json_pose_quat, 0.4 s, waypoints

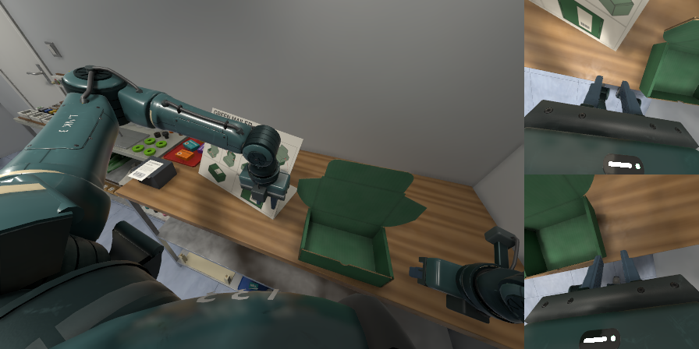R 386 -205 143, 44 5 -90, 10 -99 -1, 32. L 389 177 167, 17 2 -98, 11 -99 0, 32. Base. Head 28 42. Camera 103 39 557, 66 35 -67, 47 -88 0
{"right": {"position": [0.386, -0.205, 0.143], "rotation": [0.014, -0.972, -0.048, -0.229], "gripper": 0.032}, "left": {"position": [0.389, 0.177, 0.167], "rotation": [0.007, -0.995, -0.055, -0.087], "gripper": 0.032}, "base": [0.000, 0.000, 0.000], "head": [0.488, 0.735]}

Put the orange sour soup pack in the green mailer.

{"right": {"position": [0.385, -0.205, 0.143]}, "base": [-0.006, 0.023, -0.046], "head": [0.487, 0.735]}
